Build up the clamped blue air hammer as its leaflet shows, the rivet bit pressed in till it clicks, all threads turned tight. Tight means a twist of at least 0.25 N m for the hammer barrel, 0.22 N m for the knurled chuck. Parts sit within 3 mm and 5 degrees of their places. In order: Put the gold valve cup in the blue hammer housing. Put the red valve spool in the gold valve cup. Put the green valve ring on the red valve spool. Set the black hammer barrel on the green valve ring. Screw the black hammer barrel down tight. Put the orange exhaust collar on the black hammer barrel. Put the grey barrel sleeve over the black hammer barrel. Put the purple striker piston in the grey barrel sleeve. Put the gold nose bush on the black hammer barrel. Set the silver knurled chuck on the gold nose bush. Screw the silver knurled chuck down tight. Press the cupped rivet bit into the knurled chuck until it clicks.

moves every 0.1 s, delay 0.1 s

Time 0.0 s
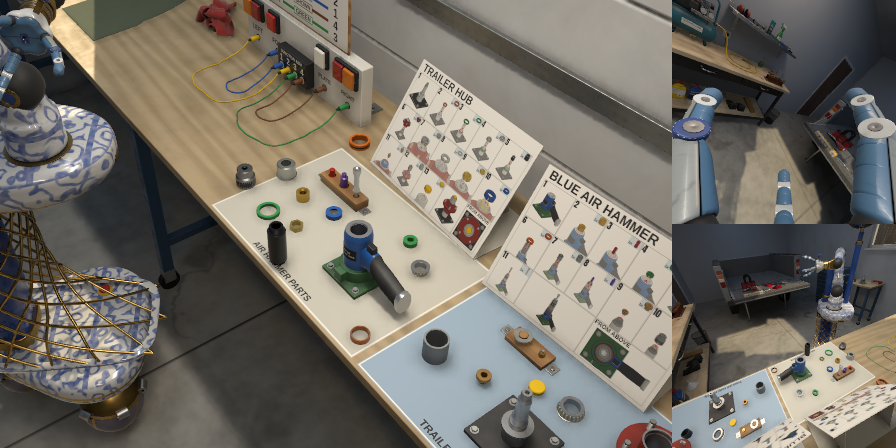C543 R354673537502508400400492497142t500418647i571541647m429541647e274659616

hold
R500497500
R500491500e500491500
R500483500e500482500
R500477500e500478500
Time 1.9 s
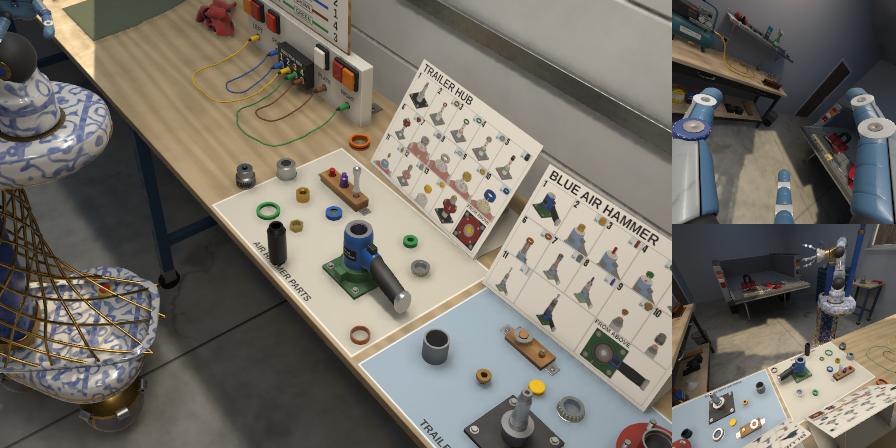C543 R354655537502507400400491497142t500418647i571541647m429541647e275641616

R520499504495499507500e524488512
R526503503494499509500e532486512
R533510501494498512500e540485510
R540518498496497514500e547486506
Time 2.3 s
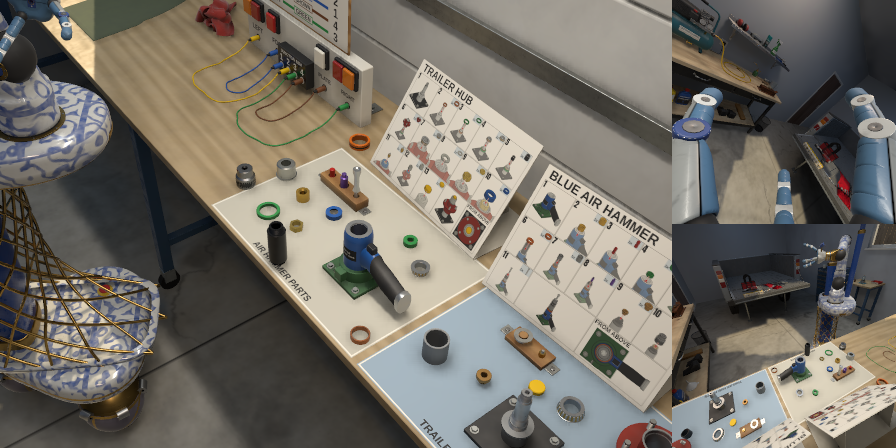C543 R363655538502500400402481498142t500418647i571541647m429541647e285636621

R544529494498495515500e553487500
R545543490501494516500e556490492
R543557486505493516500e558494481
R540571483510492515500e556499470
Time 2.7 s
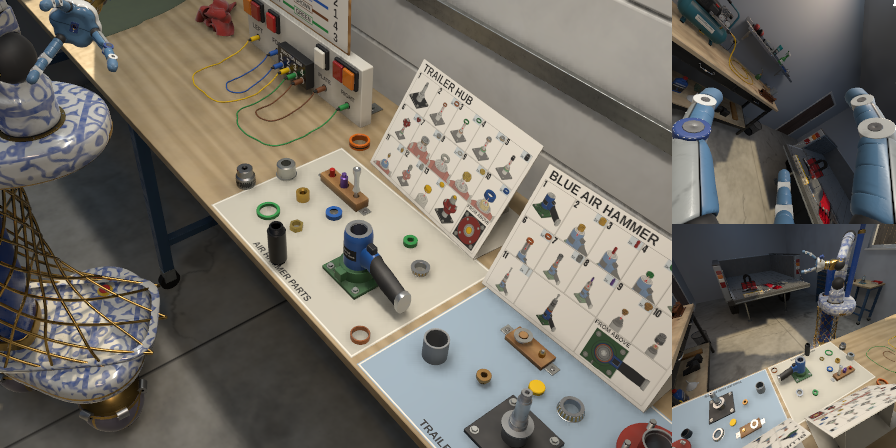C543 R381668536508497400409459494142t500418647i571541647m429541647e309630621

R534582482514492513500e551504459
R527590484519492510500e543510449
R520592489523493506500e531515441
R513589496526494502500e519520436
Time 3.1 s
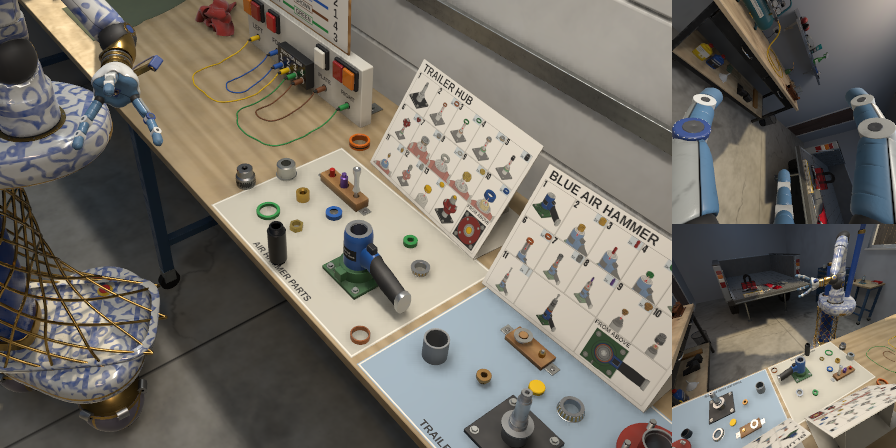C543 R397703529517519403420445475142t500418647i571541647m429541647e333632602

R510583503528494497500e505524433
R509571508528496492500e492528434
R509555511527498488500e480532438
R511538512526499485500e469533444
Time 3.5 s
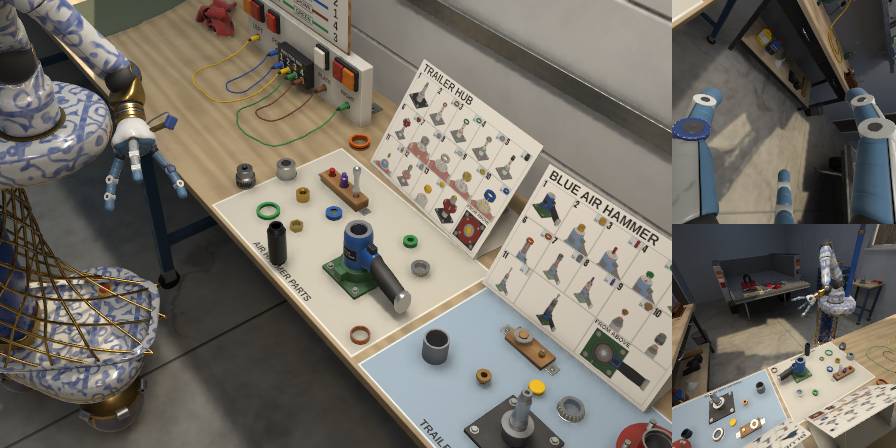C543 R403740530525553419422462451142t500418647i571541647m429541647e337643573

R512523510524501482500e462534451
R512509506520502481500e459534459
R511498501517503481500e458533468
R509491497514503481500e460530476
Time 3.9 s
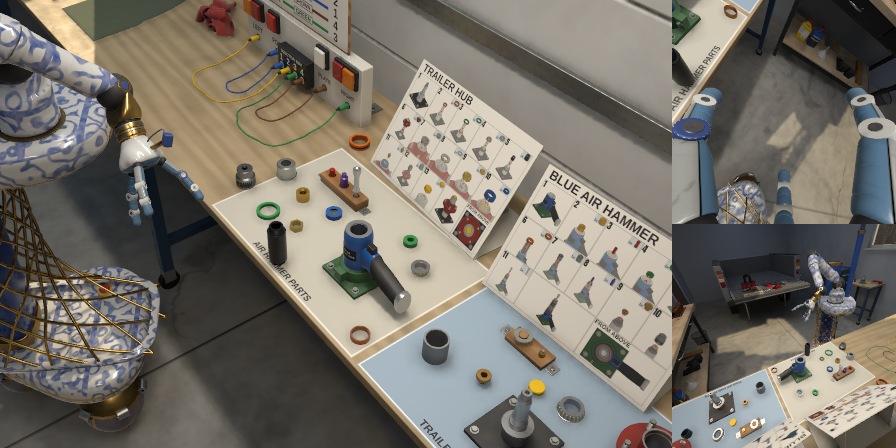C543 R407753535537570439417496445142t500418647i571541647m429541647e323658551

R506487494510503483500e464527482
R504487494507503486500e471523487
R503488494505503490500e479516492
R502492496503501493500e486511496
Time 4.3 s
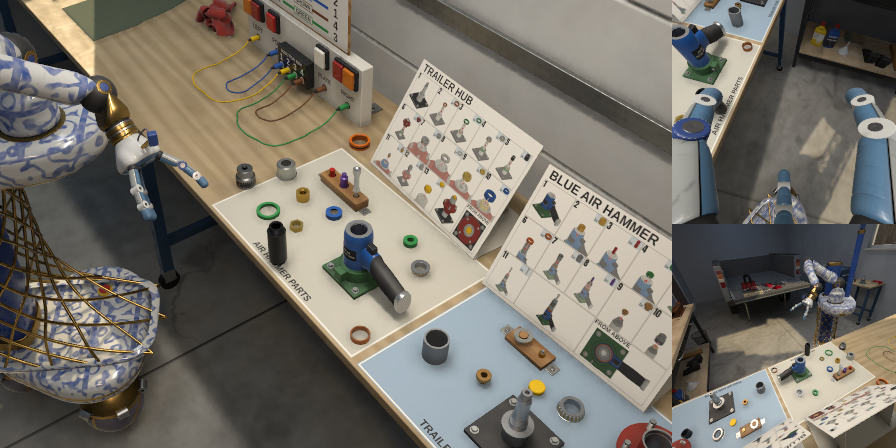C543 R412748534553569451417530453142t500418647i571541647m429541647e308669543

R500496498e492506498
R500499500500500499500
hold
hold
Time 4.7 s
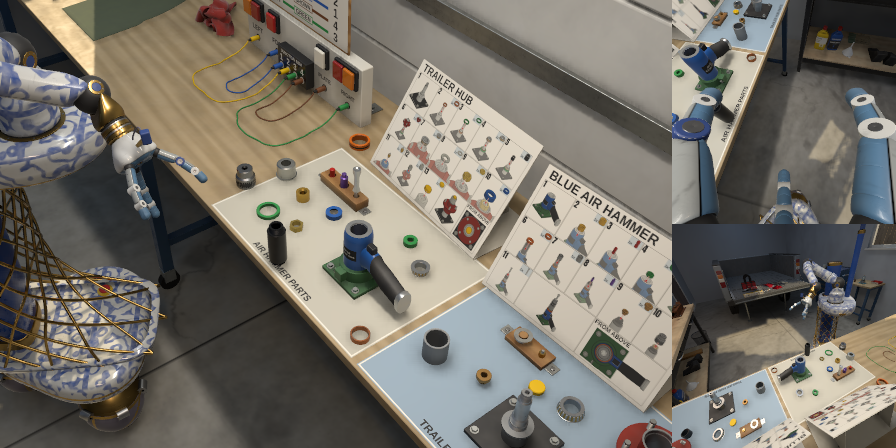C543 R412746533557567452419537455142t500418647i571541647m429541647e305672541

hold
B504498504
B512492513
B520487521
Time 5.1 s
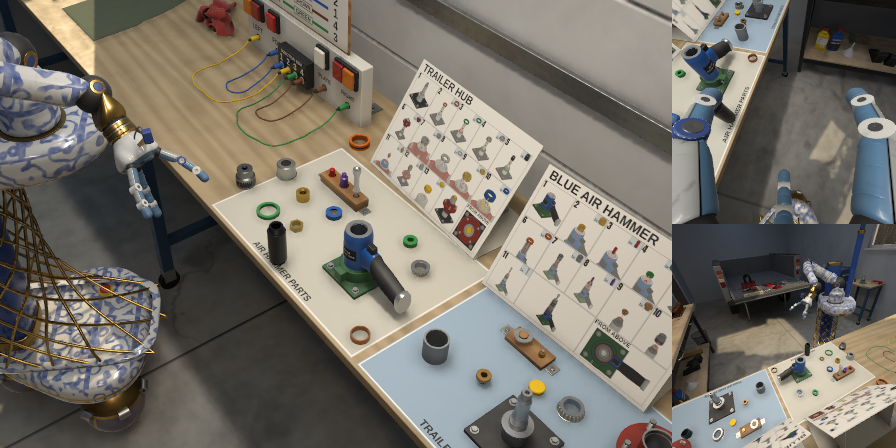C543 R414746534558567452419537454142t500418647i571541647m429541647e306672541

B522487522
B515492515
B508495509
B512491514
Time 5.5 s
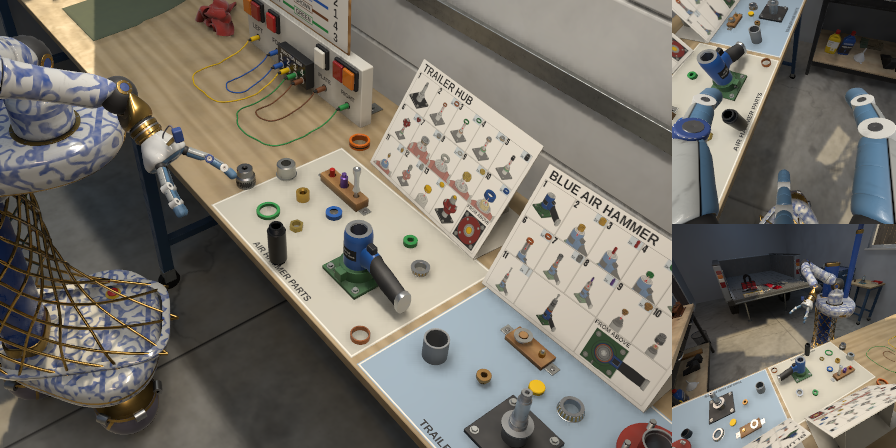C543 R427746536560567456422537450142t500418647i571541647m429541647e318672537

B522483524
B527480529
B524482526
B516488517
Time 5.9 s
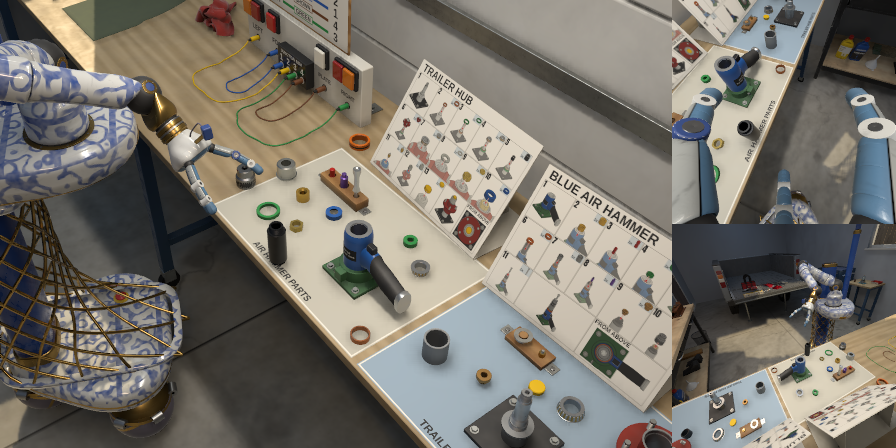C543 R443746539563567460425537444142t500418647i571541647m429541647e332672533

B509493510
B511489514
B520481524
B527476531
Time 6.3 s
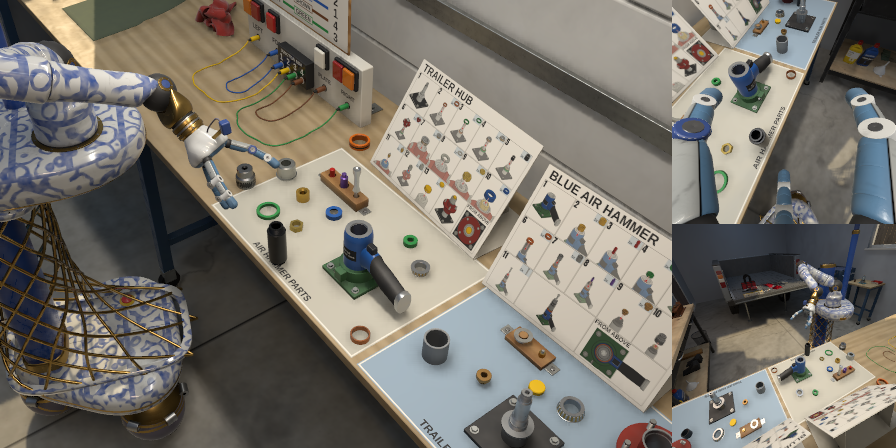C543 R451745542565566463428537441142t500418647i571541647m429541647e342672531

B526477530
B518483522
B509491512
B510490513
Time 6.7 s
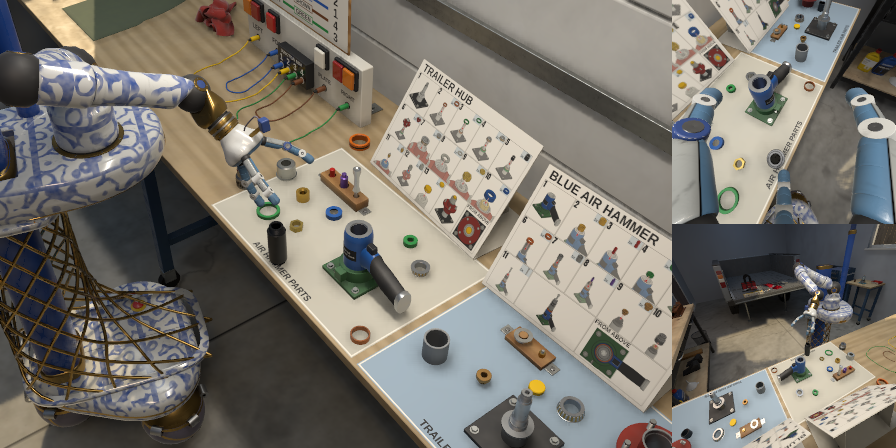C543 R468746546567567468433537436142t500418647i571541647m429541647e361672526

B518480523
B524473531
B524474531
B517481523
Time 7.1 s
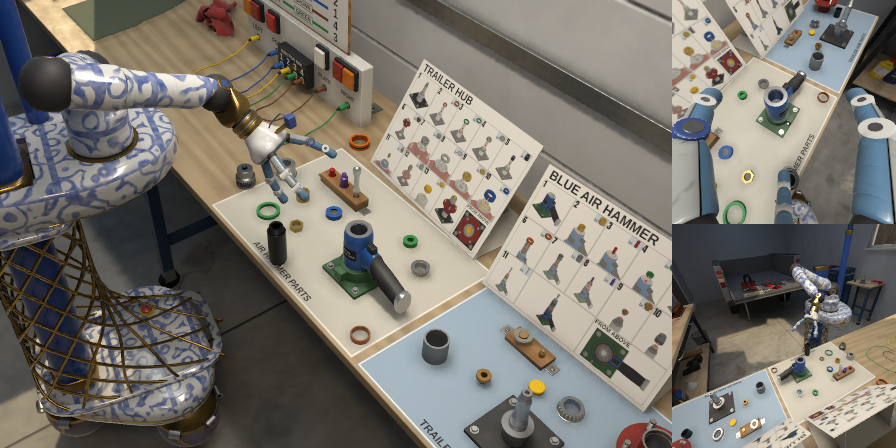C543 R480746549569567472437537432142t500418647i571541647m429541647e375672523

B509490512
B509489513
B515479523
B520472530
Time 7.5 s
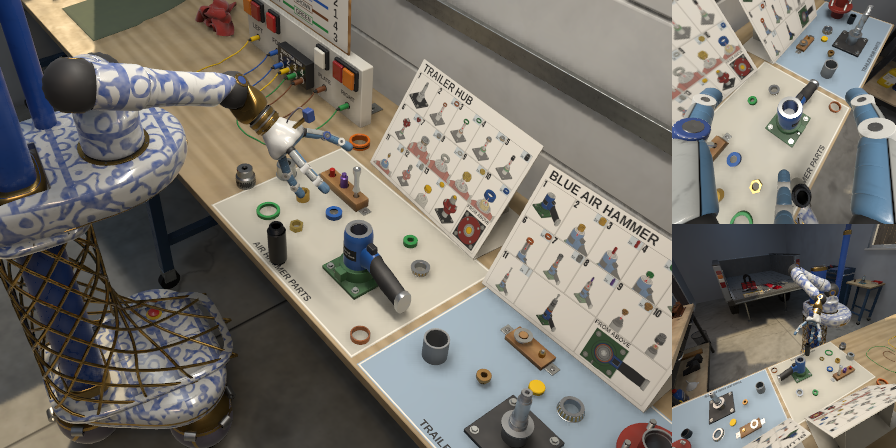C543 R489745554571566476441537428142t500418647i571541647m429541647e386672521

B520474529
B512484519
R498498501500500500500 B506491511
R497498500 B508487514
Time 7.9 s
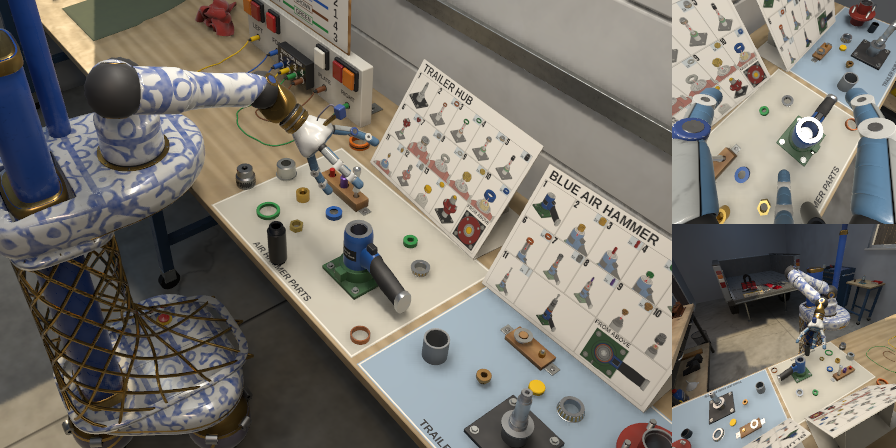C543 R504746559572567482447537424142t500418647i571541647m429541647e403672518

B513479522
B514478523
B508486514
hold
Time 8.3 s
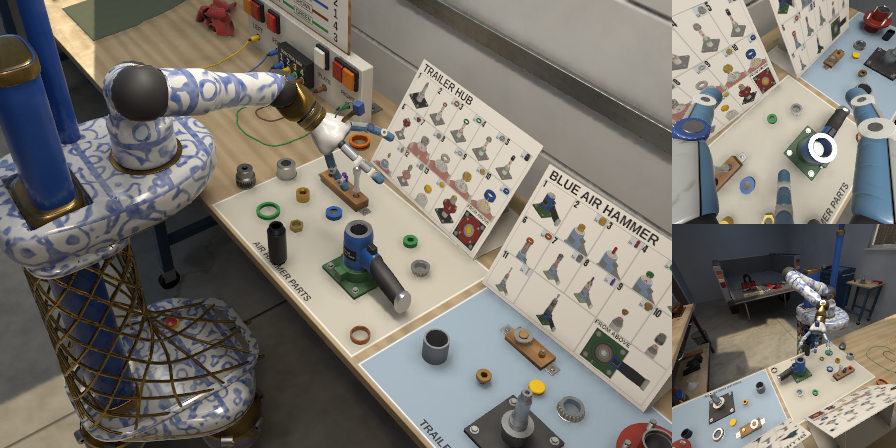C543 R514746562573567487452537421142t500418647i571541647m429541647e415672517

hold
hold
hold
hold
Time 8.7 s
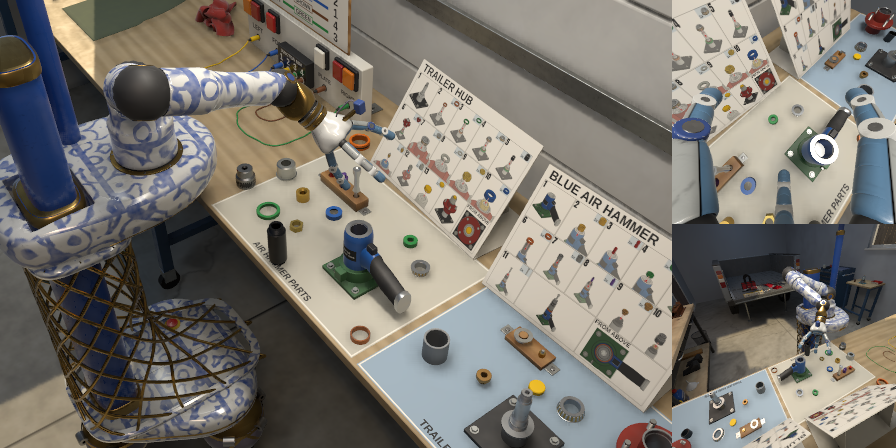C543 R514746563573567487452537420142t500418647i571541647m429541647e416672516

R492499508500498501500t500501500i499500500m501500500
R484500517501497503500t500507500i494497500m506497500
R477499524501495508500t500512500i490494500m510494500e497486508
R474499529501494512500t500511500i490494500m510494500e497481511
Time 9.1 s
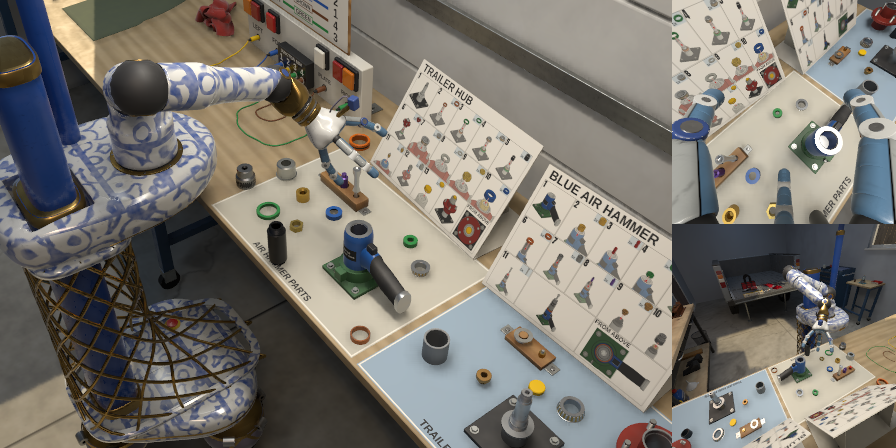C543 R510746566572568489453536420142t500420647i569540647m431540647e415670517

R473500531502493514500t500509500i491495500m509495500e499481514
R473503531502493516500t500506500i491495500m509495500e503485513
R475513529501492516500t500505500i491495500m509495500
R477524527501492516500t500505500i491494500m509495500
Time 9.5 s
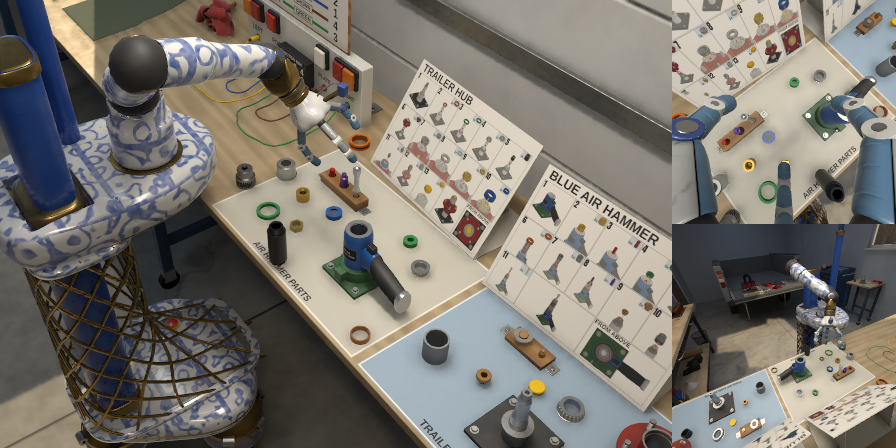C543 R496747581555583497455527415113t500434647i555532647m445532647e415663522

R478532525501493516500t500507500i491494500m509494500
R479536524500493516500t500508500i491494500m509494500e533514506
R480539524500493514500t500508500i490495500m510494500e536520506
R481540522500493513500t500508500i490495500m510494500e536521508
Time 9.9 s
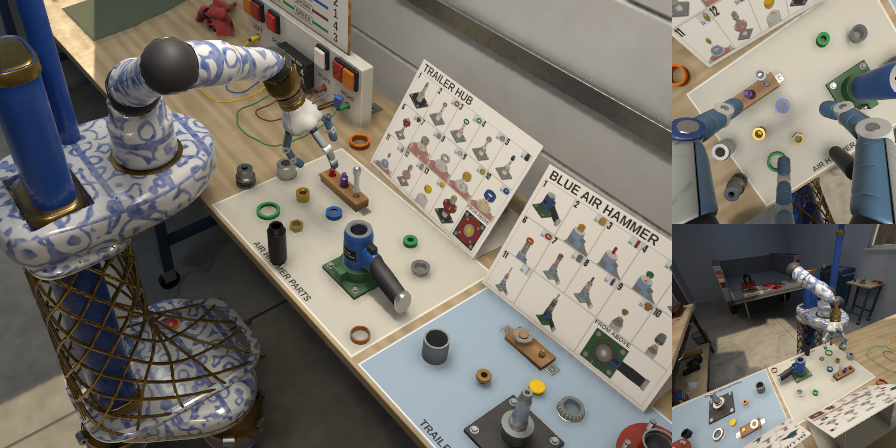C543 R485762592535594502459517410091t500442647i545525647m455526647e426665526

R482539521499493514500t500508500i490494500m510494500e537523510
R483536519498493515500t500508500i490494500m511494500e536525512
R486532517498494514500t500508500i495497500m505497500e532524513
R488527514498495513500t500512500i495497500m505498500e527523513
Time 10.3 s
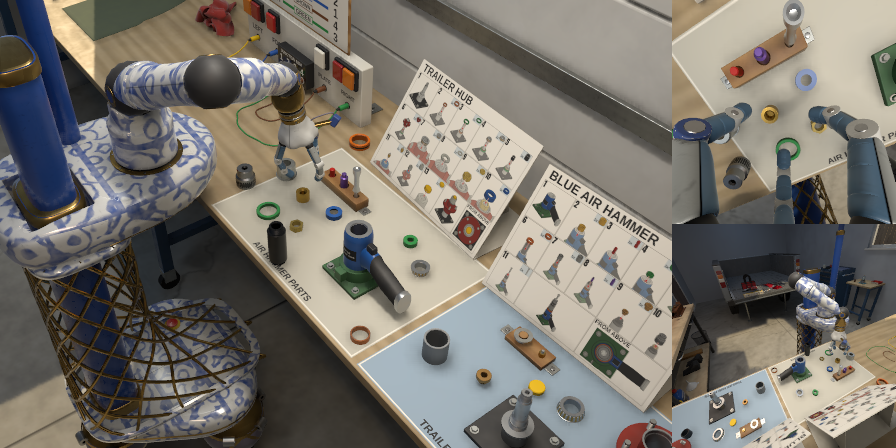C543 R478777599517599502466508406070t500451647i535520647m465520647e443676531

R490522512498495511500t500512500
R492517509499496508500t500503499i493496498m507496498
R495510505t500509497i485491495m515491495
Rt500503499i498499499m502498499
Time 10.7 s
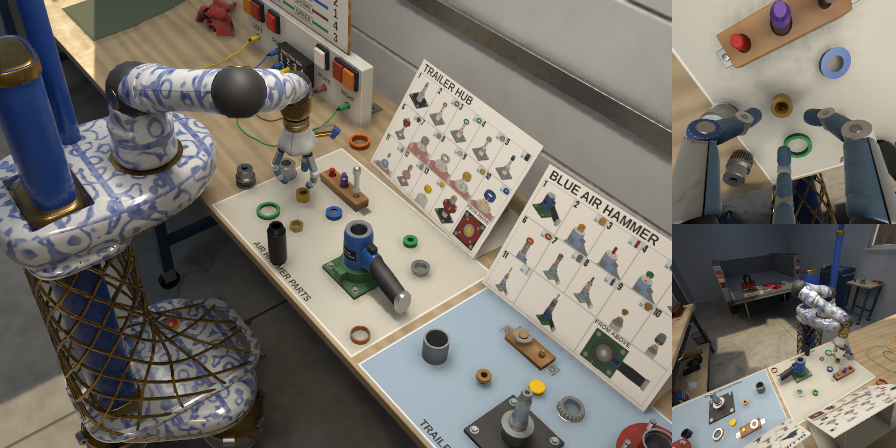C543 R472788605500600500472500404053t500462647i528516646m472516646e453684536

Rt500503500i504503501m496502501
hold
hold
Rt500500501
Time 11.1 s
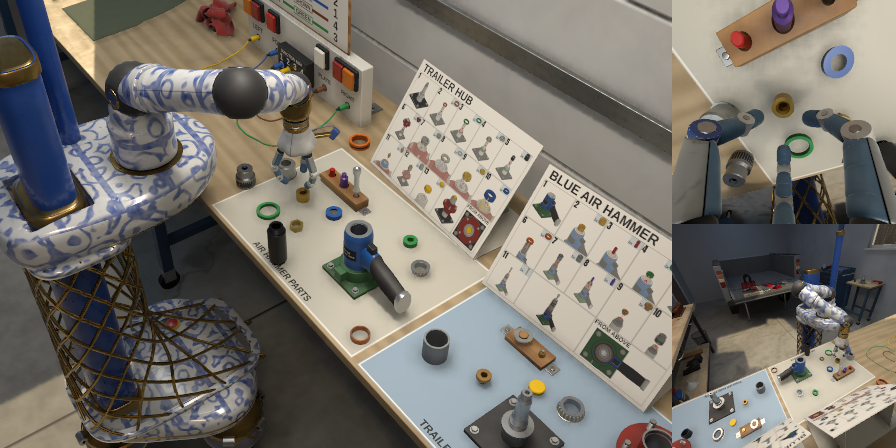C543 R472789605500600500472500404051t500466646i528517646m472516646e453685537

hold
Rm499501500
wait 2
R502507501
R504516502
R504521502
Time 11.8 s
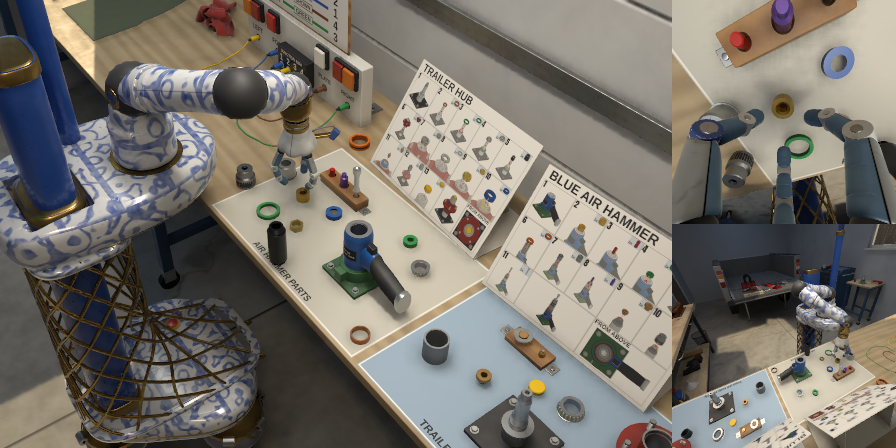C543 R472790605500600500472500404053t500466647i529517646m470517646e454685537

R503523501e509518503
R502521501e508518502
R501516501500500500500
R500508500
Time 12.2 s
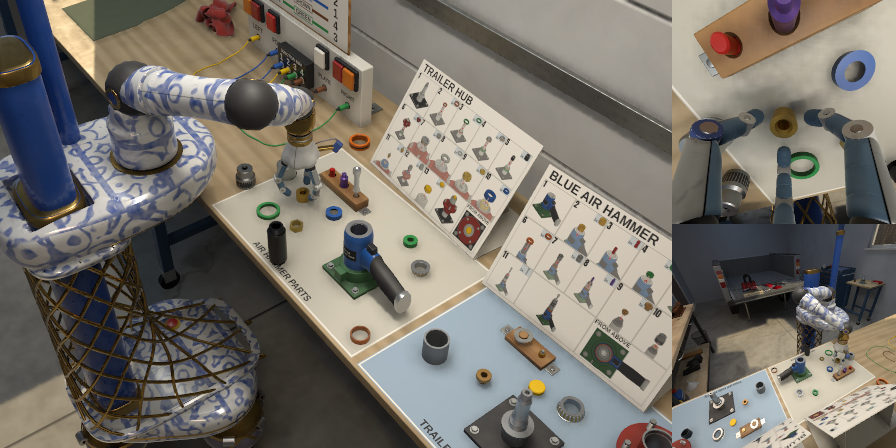C543 R474799606500600500472500404053t500466647i529517646m470517646e458693539

hold
hold
R500500500
hold
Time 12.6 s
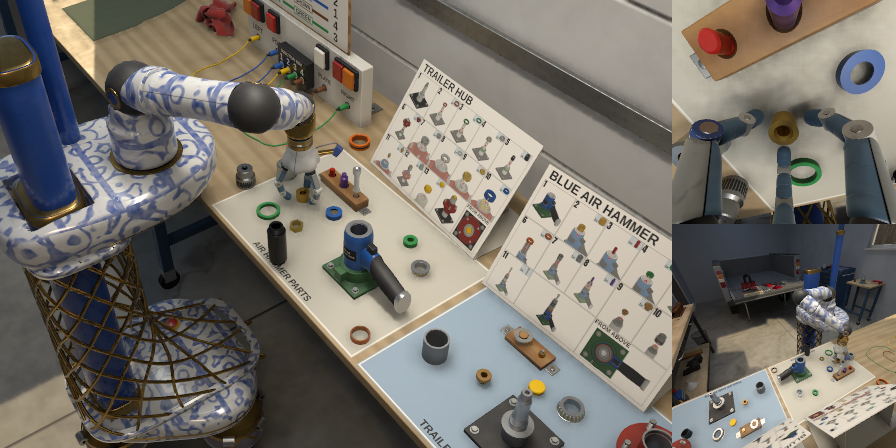C543 R474802606500600500472500404053t500466647i529517646m470517646e459694539

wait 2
Rt500506500i496497500m504497500
Rt500512500i491494500m509495500
Rt500513500i490494500m510494500
Rt500511500i490494500m510494500
Rt500503500i496498500m504498500
